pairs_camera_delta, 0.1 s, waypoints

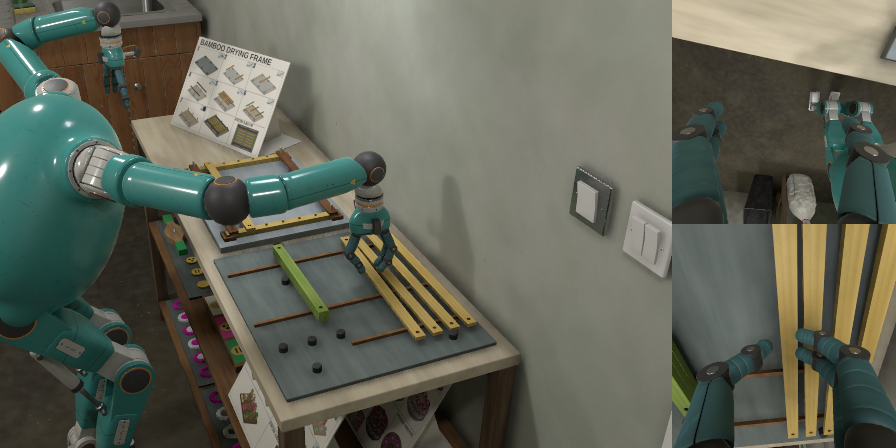R 76 90 1712, 4 87 50, 94 -20 28, 25, tips 0 -21 145, 12 21 147, -12 20 146. L -631 -373 2264, 0 87 49, 51 42 -75, 126, tips 0 75 145, 12 -74 147, -12 -74 147. Base. Camera 958, 0 -88 -48

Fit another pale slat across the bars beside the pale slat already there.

R: position x=+0 y=+3 z=+3 rotation rx=-0.1 ry=+0.1 rz=-0.2 grip=+1 thumb thumb_x=+0 thumb_y=+0 thumb_z=+0 index index_x=+0 index_y=+0 index_z=+0 middle middle_x=+0 middle_y=+0 middle_z=+0 | L: position x=+0 y=+0 z=+0 rotation rx=-0.2 ry=+0.0 rz=-0.1 | base forward=+0 left=+0 turn_left=+0.0
